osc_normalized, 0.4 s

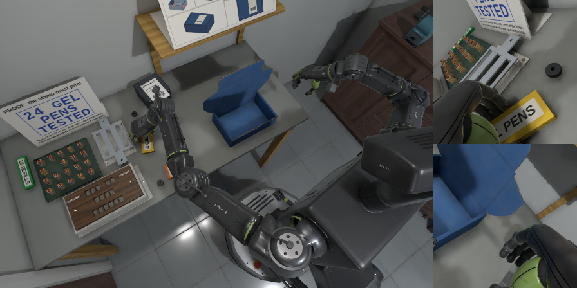R 410 -291 898, 0 0 -100, 97 25 0, 40, tips 15 19 125, 21 74 126, 4 74 126, -12 75 122, -28 77 110. L 676 309 756, 0 -1 -100, -41 -91 1, 42, tips 16 -18 124, 21 -75 126, 4 -75 125, -12 -75 121, -27 -71 109. Base. Camera 173 377 1668, 29 -28 -91, -60 -80 6

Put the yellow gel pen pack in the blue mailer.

[0.000, 0.000, 0.000, 0.000, 0.000, 0.000, 0.17, 0.000, 0.000, 0.000, 0.000, 0.000, 0.000, 0.000, 0.000, 0.000, 0.000, 0.000, 0.000, 0.000, 0.000, 0.000, -0.107, -0.019, 0.317, 0.038, -0.032, -0.192, 0.42, 0.000, 0.000, 0.000, 0.000, 0.000, 0.000, 0.000, 0.000, 0.000, 0.000, 0.000, 0.000, 0.000, 0.000, 0.000, 0.000, 0.000, 0.000]
